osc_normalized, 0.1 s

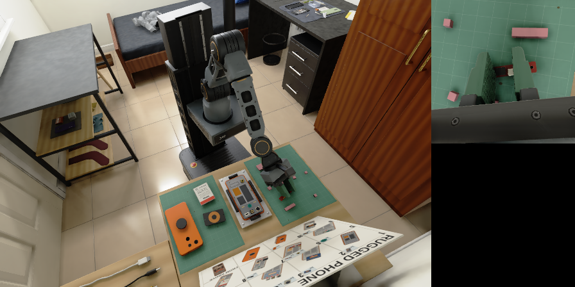R 610 -40 24, 73 11 -67, 15 -99 -1, 22. Base. Camera 825 -392 749, -58 27 -77, 51 86 -8

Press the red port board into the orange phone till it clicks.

[-0.014, -0.012, 0.069, -0.005, 0.005, -0.014, 0.99, 0.000, 0.000, 0.000]
